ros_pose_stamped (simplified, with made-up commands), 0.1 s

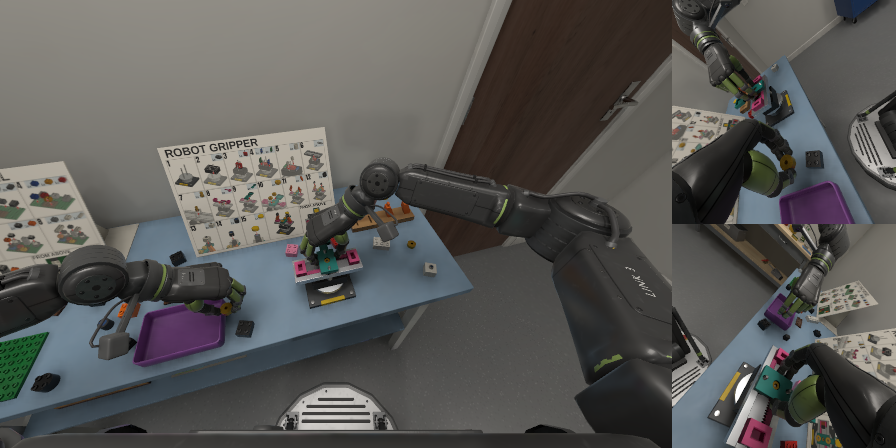R 406 23 942, 0 1 -100, -22 98 1, 34, tips 15 23 124, 24 71 125, 7 72 125, -10 43 56, -22 42 50. L 296 232 914, 1 0 -100, -40 92 0, 16, tips 15 -32 124, 23 -62 125, 7 -63 125, -10 -43 56, -22 -42 51. Base. Head 0 49. Camera 100 2 1403, 66 0 -75, 0 -100 0
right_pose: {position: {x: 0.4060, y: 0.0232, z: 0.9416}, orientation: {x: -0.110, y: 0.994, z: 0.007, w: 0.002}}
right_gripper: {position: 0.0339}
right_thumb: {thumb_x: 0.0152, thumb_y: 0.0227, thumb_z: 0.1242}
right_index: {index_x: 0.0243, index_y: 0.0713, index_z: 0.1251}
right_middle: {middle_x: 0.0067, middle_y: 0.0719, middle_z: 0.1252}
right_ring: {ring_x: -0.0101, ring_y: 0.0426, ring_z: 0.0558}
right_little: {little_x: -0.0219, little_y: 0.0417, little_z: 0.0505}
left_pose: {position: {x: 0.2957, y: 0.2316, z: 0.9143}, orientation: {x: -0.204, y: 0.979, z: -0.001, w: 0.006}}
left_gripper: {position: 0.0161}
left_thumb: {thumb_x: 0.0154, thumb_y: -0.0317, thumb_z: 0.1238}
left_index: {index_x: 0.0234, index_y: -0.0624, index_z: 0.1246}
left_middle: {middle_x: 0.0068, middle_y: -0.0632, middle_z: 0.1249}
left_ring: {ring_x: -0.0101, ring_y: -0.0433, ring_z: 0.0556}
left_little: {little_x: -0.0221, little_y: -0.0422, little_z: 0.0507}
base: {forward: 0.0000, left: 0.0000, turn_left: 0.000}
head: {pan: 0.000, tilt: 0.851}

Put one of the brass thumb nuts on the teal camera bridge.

right_pose: {position: {x: 0.4060, y: 0.0229, z: 0.9364}, orientation: {x: -0.110, y: 0.994, z: 0.007, w: 0.002}}
right_gripper: {position: 0.0191}
right_thumb: {thumb_x: 0.0186, thumb_y: 0.0544, thumb_z: 0.1131}
right_index: {index_x: 0.0214, index_y: 0.0542, index_z: 0.1208}
right_middle: {middle_x: 0.0054, middle_y: 0.0566, middle_z: 0.1200}
right_ring: {ring_x: -0.0105, ring_y: 0.0421, ring_z: 0.0564}
right_little: {little_x: -0.0214, little_y: 0.0413, little_z: 0.0513}
left_pose: {position: {x: 0.2958, y: 0.2317, z: 0.9143}, orientation: {x: -0.204, y: 0.979, z: -0.001, w: 0.007}}
left_gripper: {position: 0.0006}
left_thumb: {thumb_x: 0.0169, thumb_y: -0.0516, thumb_z: 0.1169}
left_index: {index_x: 0.0217, index_y: -0.0517, index_z: 0.1205}
left_middle: {middle_x: 0.0066, middle_y: -0.0532, middle_z: 0.1201}
left_ring: {ring_x: -0.0104, ring_y: -0.0426, ring_z: 0.0558}
left_little: {little_x: -0.0218, little_y: -0.0423, little_z: 0.0508}
base: {forward: -0.0001, left: 0.0001, turn_left: 0.000}
head: {pan: -0.002, tilt: 0.850}
